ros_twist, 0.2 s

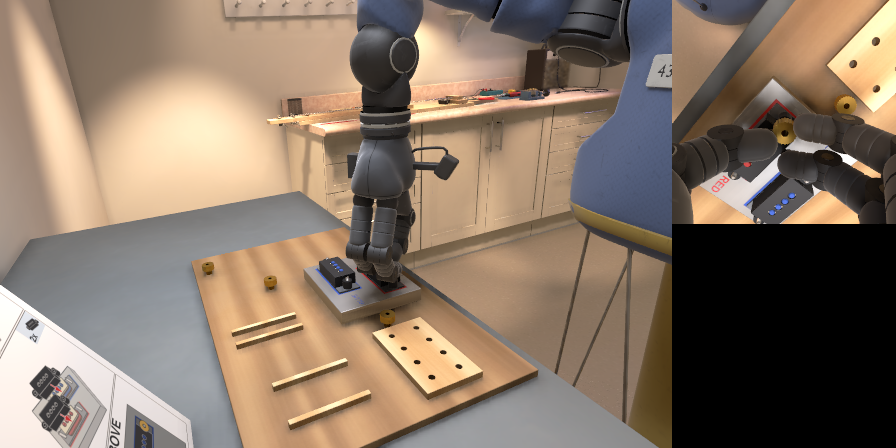R 526 -125 59, 0 0 -100, 73 68 0, 5, tips 0 -17 159, 15 16 161, -15 6 158. Camera 749 333 319, -30 -89 -36, -94 34 -6

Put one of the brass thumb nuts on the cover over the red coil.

twist: {linear: {x: -0.006, y: -0.005, z: 0.000}, angular: {x: -0.01, y: 0.01, z: -1.42}}
gripper: {position: 0.000}
thumb: {thumb_x: 0.000, thumb_y: -0.005, thumb_z: 0.004}
index: {index_x: 0.000, index_y: 0.017, index_z: 0.010}
middle: {middle_x: 0.000, middle_y: 0.000, middle_z: 0.000}
